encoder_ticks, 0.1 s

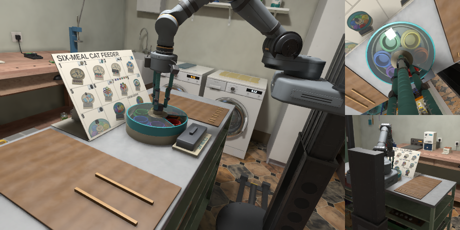R joints -44 18 49 86 -14 52 6, 556 301 121, 0 0 -100, 12 -99 0, 40. Torso joints 880. Base. Camera 223 1006 409, 33 -86 -39, -91 -40 13
1543,2251,2607,3032,1893,2635,2117,40,880,0,0,2048

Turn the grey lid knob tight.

1508,2300,2607,3029,1896,2633,2382,37,880,0,0,2048
